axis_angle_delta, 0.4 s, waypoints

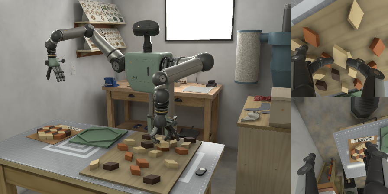R 446 -532 1274, 0 0 -100, 0 100 0, 126, tips 0 -75 145, 23 74 147, 0 74 147, -23 74 147. L 537 417 1048, 0 1 -100, 95 -31 0, 29, tips 0 26 129, 23 -85 142, 0 -21 130, -23 -85 142. Base. Camera 1565 1071 1570, -79 -57 -23, -58 81 -2

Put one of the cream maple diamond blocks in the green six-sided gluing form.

right position: 0.0 -0.1 0.0; rotation: 0.35 -0.92 -0.17 0.1
left position: 1.8 -15.0 0.6; rotation: -0.46 -0.20 0.86 0.6; gripper: 1.5; thumb: 0.0 -0.3 -0.1; index: 0.0 0.0 0.0; middle: 0.0 0.4 -0.1; ring: 0.0 0.0 0.0
base: 0.0 0.0 0.0
